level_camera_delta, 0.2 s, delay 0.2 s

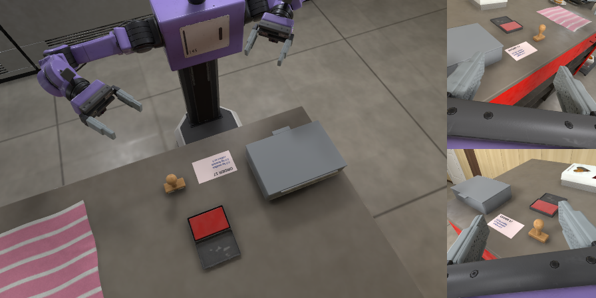R -263 559 376, 85 19 -50, -49 -10 -87, 94. L 111 569 608, -41 27 -87, -90 0 43, 94. Camera 768, -1 89 46, 100 2 0

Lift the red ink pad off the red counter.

R585538436518541506500 L448538404520490493500
